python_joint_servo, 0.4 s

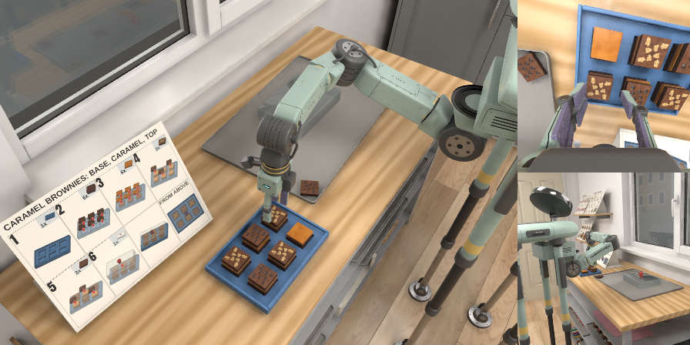R joints 6 109 -85 94 -71 93 92, 607 360 92, 0 1 -100, 5 100 1, 57. Torso joints 609. Base. Camera 339 1008 989, 29 -61 -74, -90 -43 0
arm.servo_j([0.103, 1.895, -1.484, 1.638, -1.246, 1.626, 1.607])
arm.gripper.move(0.057)
torso.move(0.609)
base.move(0.000, 0.000, 0.000)

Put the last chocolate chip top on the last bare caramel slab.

arm.servo_j([0.424, 1.863, -1.352, 1.976, -1.218, 1.650, 1.388])
torso.move(0.608)
